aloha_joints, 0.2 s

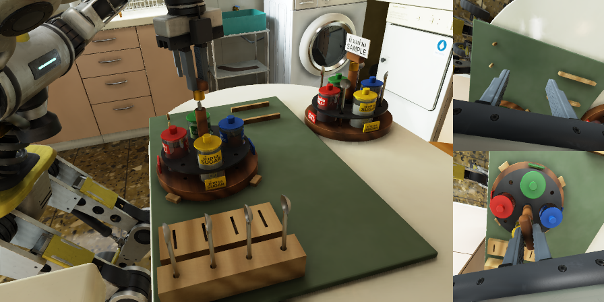R joints 124 25 -103 94 -59 90 -61, 418 -76 213, 1 0 -100, 80 60 1, 15. L joints 127 50 -114 114 -67 86 -16, 385 203 154, 0 0 -100, 97 26 0, 59. Torso joints 262. Base. Camera 464 -627 400, -1 85 -53, 100 -5 -8
[2.223, 0.869, -1.992, 1.991, -1.163, 1.504, -0.288, 0.54, 2.169, 0.440, -1.800, 1.642, -1.038, 1.576, -1.068, 0.14, 0.262, 0.000, 0.000, 0.000]

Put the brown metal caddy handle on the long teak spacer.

[2.223, 0.869, -1.992, 1.991, -1.164, 1.504, -0.287, 0.54, 2.166, 0.440, -1.798, 1.644, -1.034, 1.582, -1.075, 0.00, 0.262, 0.000, 0.000, 0.000]
